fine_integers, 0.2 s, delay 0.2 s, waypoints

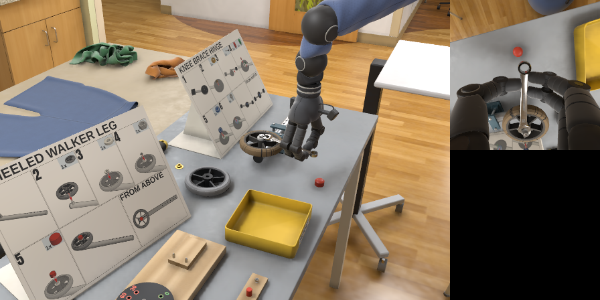R 661 -257 909, -1 0 -100, 6 100 0, 7, tips 0 -17 158, 15 13 159, -15 14 160. Base. Camera 116 740 1585, 55 -66 -51, -77 -64 1
66083,-25652,90908,-866,-31269,27,722,0,-1660,15786,1517,1266,15928,-1517,1359,15979,0,0,0

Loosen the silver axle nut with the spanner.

66761,-25459,91002,-867,-31283,21,0,0,-643,15271,1517,372,15528,-1517,277,15384,-69,1,0
